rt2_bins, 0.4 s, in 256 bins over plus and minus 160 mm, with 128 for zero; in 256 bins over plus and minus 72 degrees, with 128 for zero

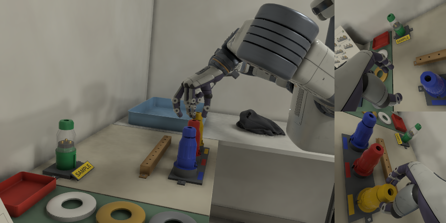R 447 -145 936, 0 -1 -100, 64 77 0, 44, tips 15 17 124, 24 76 125, 7 77 125, -10 39 63, -21 40 57. L 444 161 1005, 0 0 -100, -94 -33 0, 56, tips 15 -11 125, 24 -83 126, 6 -83 126, -10 -40 67, -21 -39 60. Camera 374 938 1171, 17 -96 -21, -98 -20 9

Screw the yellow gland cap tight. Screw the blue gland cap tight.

0 128 128 128 128 128 196 137 128 128 128 128 128 128 128 128 128 128 128 129 128 127 129 133 85 111 128 128 142 107 128 127 128 128 129 128 128 129 128 128 128 128 128 128 128
